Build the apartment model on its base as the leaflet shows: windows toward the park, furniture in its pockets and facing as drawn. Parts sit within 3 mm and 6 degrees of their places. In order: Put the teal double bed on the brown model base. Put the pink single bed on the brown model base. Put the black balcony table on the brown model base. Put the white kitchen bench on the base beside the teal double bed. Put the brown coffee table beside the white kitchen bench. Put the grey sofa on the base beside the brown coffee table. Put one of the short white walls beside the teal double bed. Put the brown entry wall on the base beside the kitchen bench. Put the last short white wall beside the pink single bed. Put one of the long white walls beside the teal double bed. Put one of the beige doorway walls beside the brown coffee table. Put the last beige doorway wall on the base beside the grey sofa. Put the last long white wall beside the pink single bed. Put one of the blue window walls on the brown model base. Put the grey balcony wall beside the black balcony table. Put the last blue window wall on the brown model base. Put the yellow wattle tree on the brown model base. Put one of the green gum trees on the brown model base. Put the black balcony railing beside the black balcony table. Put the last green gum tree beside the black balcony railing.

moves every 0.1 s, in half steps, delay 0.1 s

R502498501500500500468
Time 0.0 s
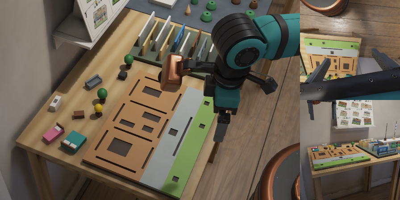C548 R553692406500600500492500400110

R492504503500502500500
R475516510500504500500
R449534520500506500500
R426552529500510500500
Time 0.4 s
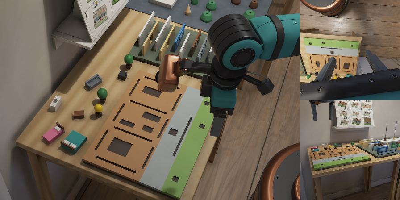C548 R549694407500600500490500400078

R406564536500512500500
R399570538500514500500
R397572541500514500500
R397574541500514503500
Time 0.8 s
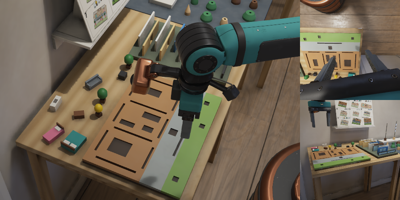C548 R530708414501600500482500402078

R397574541500516503500
R395572540500516503500
R395572540502516501500
R395572540500514500500
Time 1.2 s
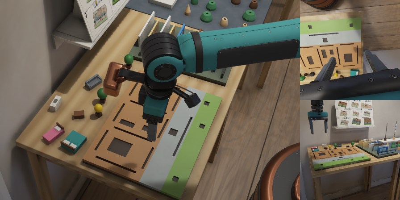C548 R512720420500600500473500404078

R395572540500514500500
R395572540500514500500
R395572540502514501500
R397572541502514501500
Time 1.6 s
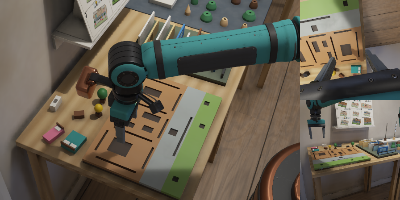C548 R496732426501600500466500406078

R395572540500514503500
R397572538500514503500
R398572539500514503500
R401570539500514500500
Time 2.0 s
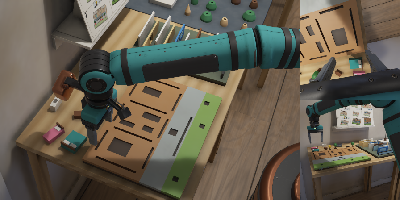C548 R478744432500600500458500409078

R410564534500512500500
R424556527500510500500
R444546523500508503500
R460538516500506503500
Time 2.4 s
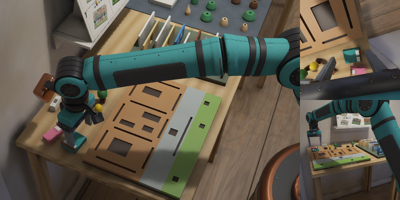C548 R463756437501600500452500412078

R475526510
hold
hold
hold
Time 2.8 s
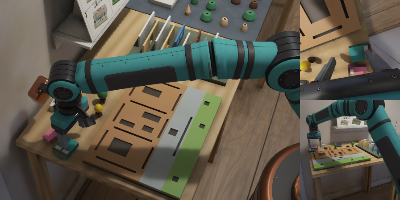C548 R461758438500600500451500413078

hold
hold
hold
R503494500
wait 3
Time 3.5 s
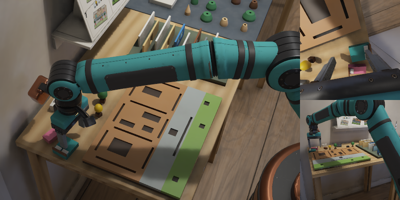C548 R461758438500600500451500413078

R498498499
R488494487
R474492475
R471496470
R474502475
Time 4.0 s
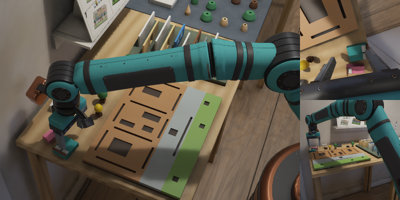C548 R458757436500600500451500413078

R485504487
R494500495500502500500
hold
hold
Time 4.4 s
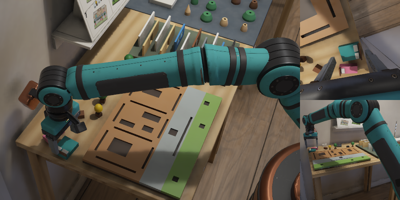C548 R455758433500600500450500413078

hold
R502516501
R503532500500498500500
R503542500
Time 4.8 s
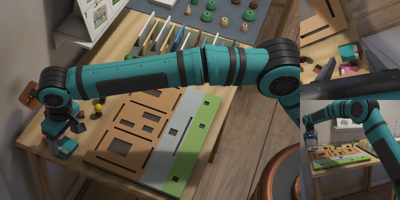C548 R456761433500600500450500413078

R501538498
R500524500
hold
hold
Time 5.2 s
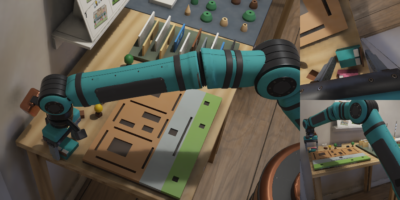C548 R455766433500600500451500413078

R502498501500500500460
R503496500500500500460
R503496500500500500460
R503496500500500500490
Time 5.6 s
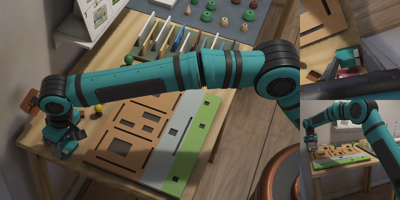C548 R455766433500600500451500413059

R502494501500500500490
R502482501500500500490
R503466503500502500500
R513450500500510500500
R521446500500520500500
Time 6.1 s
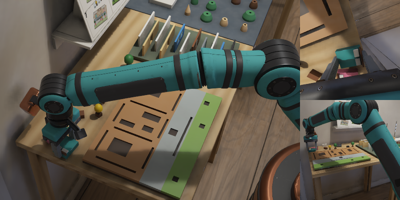C548 R456763433500600500450500413059

R526456501500526500500
R526472501500524500500
R517486501500516500500
hold
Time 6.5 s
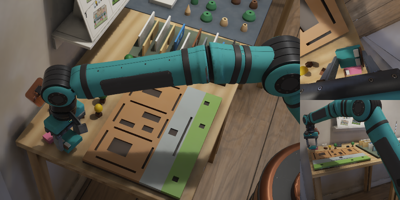C548 R459757433500600500439500421059

hold
hold
R514494499500512500500
R527492499500526500500
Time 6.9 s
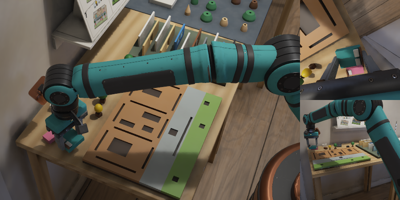C548 R461757433501600500435501424059

R548490499499548502500
R562488501499562502500
R572492501500574500500
R578492501500578500500
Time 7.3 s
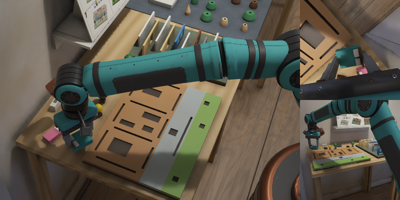C548 R469755433500600500415500448059

R579494499501580498500
R579496499501580498500
R579496499501580498500
R578498501500580500500
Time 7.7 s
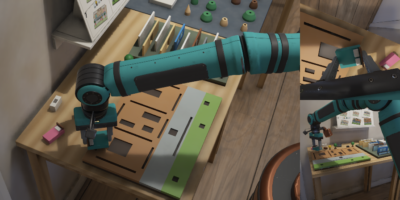C548 R482755433500600500400500493059

R574500500498574499500
R565504500498566499500
R548512499498548499500
R531518500500532500500
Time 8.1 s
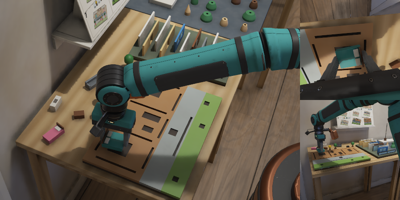C548 R493756433500600500405500532059

hold
R507506501
hold
hold
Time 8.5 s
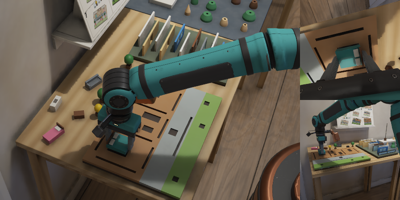C548 R495758433500600500408500538059

hold
R502502501
R502506501
R502512501
R503514500
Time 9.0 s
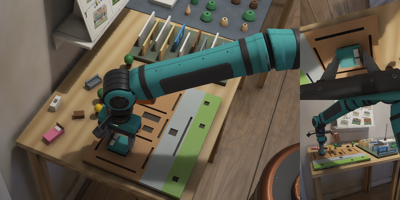C548 R495760433500600500408500538059

R503514500
R503514500
hold
hold
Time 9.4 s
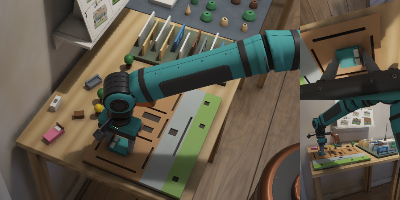C548 R495762433500600500408500538059

R502500501501500498500
hold
hold
hold
R500502500500500500515
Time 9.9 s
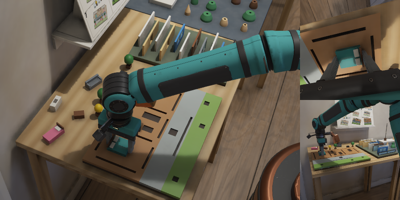C548 R495762433500600500408500538059

R500502500500500500513
hold
R503498500
hold
hold
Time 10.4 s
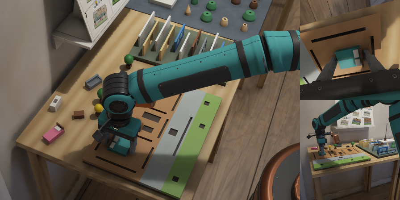C548 R495763433500600500408500538072

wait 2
R503486500
R503468500
R492452503503494500500
R474446509508480497500
R450458515515462495506
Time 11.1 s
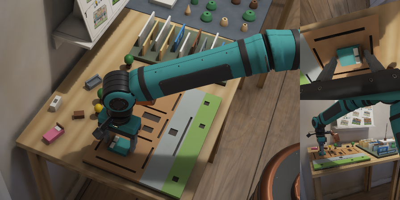C548 R495757433500600501407500537072

R425476520524444494500
R408490524529434496500
R400498528533428499500
R396502530533428502500
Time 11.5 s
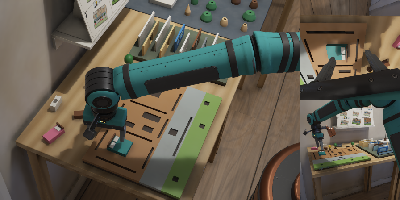C548 R482754436501599515400500506078

R394502528532426506500
R391504526531426510500
R391502526531426513500
R395504524528430516500
